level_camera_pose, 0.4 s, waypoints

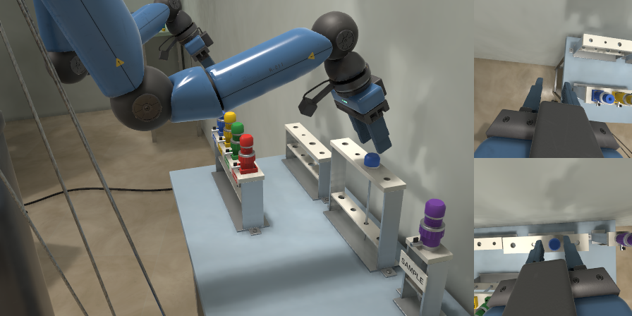R 241 345 787, 41 90 16, 36 1 -93, 41. L -74 338 1276, 51 85 8, 17 -1 -99, 41. Base. Camera 584, -2 43 90, 100 4 0
R560586447541590516536501407041 L482585569551585508517499401041 B500500500

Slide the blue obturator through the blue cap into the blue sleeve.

R560593447541590515534500406041 L481585569
